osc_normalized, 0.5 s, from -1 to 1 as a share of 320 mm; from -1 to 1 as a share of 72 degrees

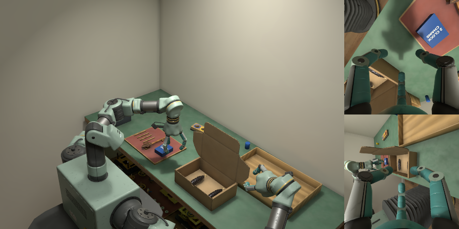R 547 -279 1041, 35 74 -58, -47 -39 -79, 44, tips 0 -31 147, 26 15 147, -26 15 147. L 549 219 917, 0 -1 -100, 25 97 -1, 70, tips 0 43 147, 37 -21 147, -37 -21 147. Base. Camera -423 -902 2016, 56 65 -52, 77 -64 2

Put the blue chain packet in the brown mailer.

[0.000, 0.002, 0.000, 0.000, 0.000, 0.000, 0.37, 0.000, 0.000, 0.000, 0.000, 0.000, 0.000, 0.000, 0.000, 0.000, 0.054, 0.249, -0.075, 0.003, 0.002, -0.117, -0.23, 0.000, 0.015, 0.000, 0.013, -0.006, 0.000, -0.013, -0.006, 0.000, 0.000, 0.000, 0.000]
